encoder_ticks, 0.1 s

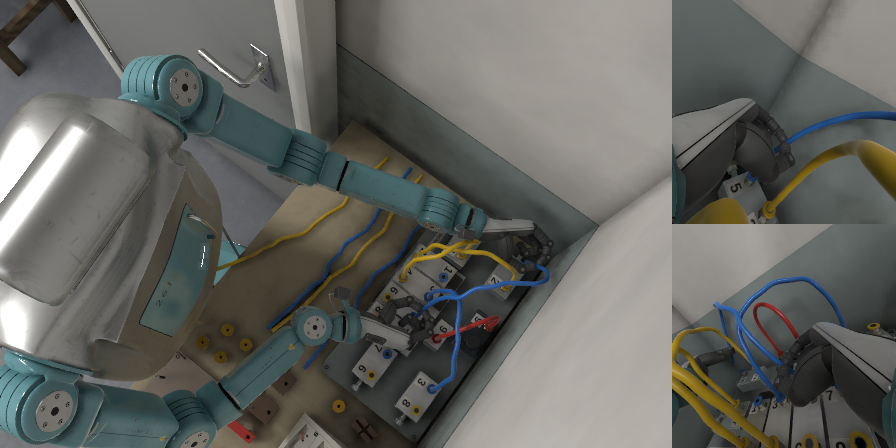R joints 32 4 -63 78 -45 -41 155, 543 102 113, 51 80 -31, 84 -54 0, 0, tips 18 42 105, 19 58 108, 6 45 63. L joints 38 7 -8 54 8 -10 82, 726 230 132, 73 -61 -30, -64 -77 0, 0, tips 17 -41 106, 19 -57 108, 7 -45 63. Torso joints 361. Base. Camera 454 -120 1406, -9 24 -97, 95 31 -1
2413,2088,1327,2930,1538,1577,3815,0,18,42,105,19,58,108,6,45,63,2477,2132,1960,2662,2139,1934,2977,0,17,-41,106,19,-57,108,7,-45,63,361,0,0,2048

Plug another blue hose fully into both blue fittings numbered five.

2413,2080,1330,2908,1523,1592,3831,0,23,68,84,24,32,86,6,45,63,2493,2126,1951,2582,2145,1997,2973,0,22,-68,83,25,-29,86,7,-45,62,361,0,0,2048
